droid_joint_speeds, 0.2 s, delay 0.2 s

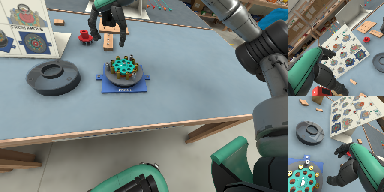R joints 116 51 -75 100 101 -70 -2, 582 -108 900, -5 4 -100, 60 80 0, 66, tips 15 9 125, 23 91 125, 6 89 126, -9 40 66, -22 39 59. L joints 136 64 -62 101 95 -92 21, 530 256 1114, 17 -6 -98, -92 34 -18, 96, tips 15 12 123, 21 -106 124, 4 -106 125, -13 -107 122, -28 -104 102. Torso joints 80. Base. Head -26 35. Camera 234 -39 1085, 47 -36 -80, -41 -90 16

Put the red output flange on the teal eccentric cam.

[0.09, -0.91, -0.20, -1.14, -0.59, 0.03, 0.67, 0.48, 0.001, 0.011, 0.000, 0.000, -0.004, 0.001, 0.000, 0.003, 0.000, 0.000, 0.000, 0.000, 0.000, 0.000, 0.000, 0.00, 0.00, 0.00, 0.00, 0.00, 0.00, 0.00, 0.00, 0.000, 0.000, 0.000, 0.000, 0.000, 0.000, 0.000, 0.000, 0.000, 0.000, 0.000, 0.000, 0.000, 0.000, 0.000, 0.000, 0.000, 0.000, 0.00, 0.00, 0.00]
